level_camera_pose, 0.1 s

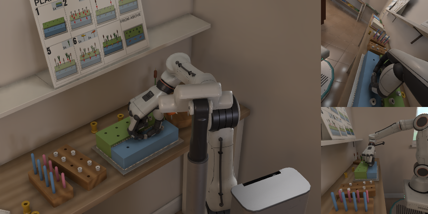R -60 1226 1525, -6 100 -6, -89 -8 -44, 1, tips 24 50 154, 26 82 156, 9 64 89, -14 60 80, -31 59 72. Base. Camera 1292, 0 58 81, 100 0 0
R485807631494600494411492456001t500500500i500500500m500500500r500500500l500500500 B500500500

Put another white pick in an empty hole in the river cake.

R485807631494600494411492456003t500498500i500502500r500499500l501500500
